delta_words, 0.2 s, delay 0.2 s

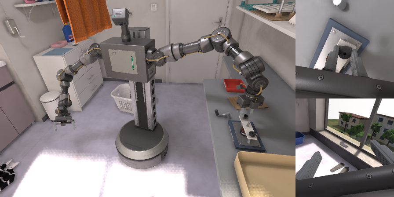R -644 807 879, 48 7 -87, -78 -41 -46, 110. L 481 609 693, 0 100 0, 100 0 9, 27. Base. Camera 1514, -4 56 83, 100 7 0

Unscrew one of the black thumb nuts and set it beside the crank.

R right 0 L away 1 ccw 27 close 26
